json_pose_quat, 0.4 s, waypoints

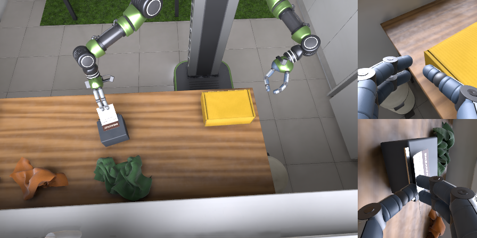R 499 -586 114, 79 22 -58, 56 16 82, 0, tips 0 -7 145, 12 6 146, -12 7 146. L 484 185 169, 78 -40 -49, -55 -81 -21, 14, tips 0 16 146, 12 -15 147, -12 -15 147. Base. Camera 987 -281 1040, -40 3 -92, 6 100 1
{"right": {"position": [0.499, -0.586, 0.114], "rotation": [0.278, 0.537, 0.708, 0.365], "gripper": 0.000, "thumb": [0.000, -0.007, 0.145], "index": [0.012, 0.006, 0.146], "middle": [-0.012, 0.007, 0.146]}, "left": {"position": [0.484, 0.185, 0.169], "rotation": [0.059, 0.807, -0.303, 0.504], "gripper": 0.014, "thumb": [0.000, 0.016, 0.146], "index": [0.012, -0.015, 0.147], "middle": [-0.012, -0.015, 0.147]}, "base": [0.000, 0.000, 0.000]}

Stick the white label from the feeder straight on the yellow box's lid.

{"right": {"position": [0.471, -0.568, 0.178], "rotation": [0.282, 0.539, 0.704, 0.366], "thumb": [0.000, -0.002, 0.142], "index": [0.012, 0.000, 0.144], "middle": [-0.012, 0.002, 0.144]}, "left": {"position": [0.500, 0.154, 0.158], "rotation": [0.016, 0.665, -0.544, 0.511], "thumb": [0.000, 0.017, 0.145], "index": [0.012, -0.014, 0.146]}}
